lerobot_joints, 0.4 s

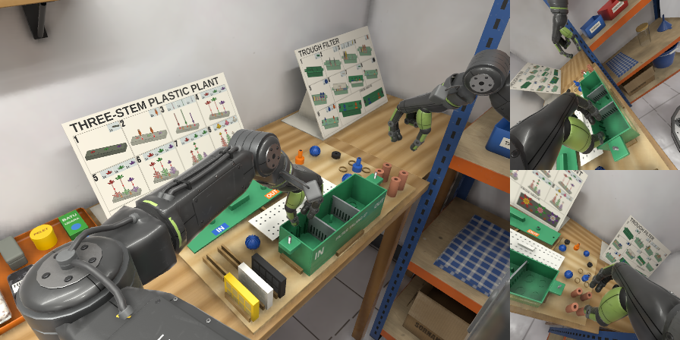R joints -7 61 28 126 56 -89 26, 388 -430 183, 0 0 -100, 99 -17 0, 32, tips 15 23 125, 24 71 125, 6 70 126, -10 40 66, -22 39 59. L joints 82 17 -89 94 93 -51 -17, 418 -105 131, 0 -3 -100, 0 100 -3, 20, tips 15 -29 124, 24 -65 126, 6 -64 125, -10 -40 66, -22 -39 59. Torso joints 458. Base. Camera 110 300 614, 59 -54 -60, -67 -74 0
{"right_j1.pos": -6.7, "right_j2.pos": 60.5, "right_j3.pos": 28.4, "right_j4.pos": 125.6, "right_j5.pos": 56.5, "right_j6.pos": -89.4, "right_j7.pos": 26.3, "right_grip.pos": 34, "right_thumb_x.pos": 15.0, "right_thumb_y.pos": 23.1, "right_thumb_z.pos": 124.7, "right_index_x.pos": 23.8, "right_index_y.pos": 70.6, "right_index_z.pos": 125.2, "right_middle_x.pos": 6.1, "right_middle_y.pos": 70.3, "right_middle_z.pos": 125.8, "right_ring_x.pos": -9.6, "right_ring_y.pos": 39.7, "right_ring_z.pos": 65.8, "right_little_x.pos": -21.6, "right_little_y.pos": 38.9, "right_little_z.pos": 59.3, "left_j1.pos": 81.5, "left_j2.pos": 16.5, "left_j3.pos": -89.0, "left_j4.pos": 93.5, "left_j5.pos": 92.6, "left_j6.pos": -51.2, "left_j7.pos": -17.1, "left_grip.pos": 21, "left_thumb_x.pos": 15.4, "left_thumb_y.pos": -29.1, "left_thumb_z.pos": 124.3, "left_index_x.pos": 24.0, "left_index_y.pos": -64.7, "left_index_z.pos": 125.9, "left_middle_x.pos": 6.5, "left_middle_y.pos": -64.2, "left_middle_z.pos": 124.7, "left_ring_x.pos": -9.6, "left_ring_y.pos": -40.2, "left_ring_z.pos": 65.7, "left_little_x.pos": -21.7, "left_little_y.pos": -38.6, "left_little_z.pos": 59.2, "t1.pos": 457.8, "forward.pos": 0.0, "left.pos": 0.0, "turn_left.pos": 0.0}

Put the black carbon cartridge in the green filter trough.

{"right_j1.pos": -6.9, "right_j2.pos": 60.3, "right_j3.pos": 28.5, "right_j4.pos": 125.2, "right_j5.pos": 56.4, "right_j6.pos": -89.1, "right_j7.pos": 25.9, "right_grip.pos": 34, "right_thumb_x.pos": 15.1, "right_thumb_y.pos": 23.1, "right_thumb_z.pos": 125.0, "right_index_x.pos": 23.8, "right_index_y.pos": 71.1, "right_index_z.pos": 125.4, "right_middle_x.pos": 6.0, "right_middle_y.pos": 70.3, "right_middle_z.pos": 125.9, "right_ring_x.pos": -9.6, "right_ring_y.pos": 39.7, "right_ring_z.pos": 65.6, "right_little_x.pos": -21.6, "right_little_y.pos": 38.4, "right_little_z.pos": 59.7, "left_j1.pos": 78.7, "left_j2.pos": 30.9, "left_j3.pos": -87.7, "left_j4.pos": 99.3, "left_j5.pos": 97.2, "left_j6.pos": -52.5, "left_j7.pos": -27.5, "left_grip.pos": 21, "left_thumb_x.pos": 15.5, "left_thumb_y.pos": -28.6, "left_thumb_z.pos": 124.4, "left_index_x.pos": 24.0, "left_index_y.pos": -64.7, "left_index_z.pos": 125.9, "left_middle_x.pos": 6.4, "left_middle_y.pos": -64.2, "left_middle_z.pos": 124.7, "left_ring_x.pos": -9.7, "left_ring_y.pos": -40.5, "left_ring_z.pos": 65.7, "left_little_x.pos": -21.5, "left_little_y.pos": -38.6, "left_little_z.pos": 59.3, "t1.pos": 458.5, "forward.pos": -0.2, "left.pos": -0.1, "turn_left.pos": 0.0}
